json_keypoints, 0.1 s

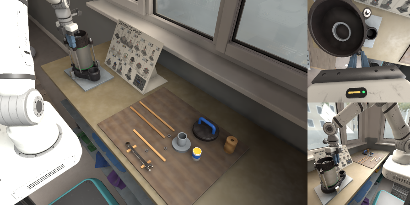R 431 439 239, 0 1 -100, 28 -96 -1, 12. Base. Camera 45 -650 809, 49 55 -68, 74 -67 -1
{"arm": {"points": [431.0, 438.5, 358.9, 426.9, 454.8, 239.0, 435.9, 423.7, 238.8]}, "base": [0.0, 0.0, 0.000]}

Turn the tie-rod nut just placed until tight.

{"arm": {"points": [432.9, 437.1, 358.7, 420.4, 458.0, 238.8, 445.6, 418.0, 238.5]}, "base": [-0.1, 0.0, 0.000]}
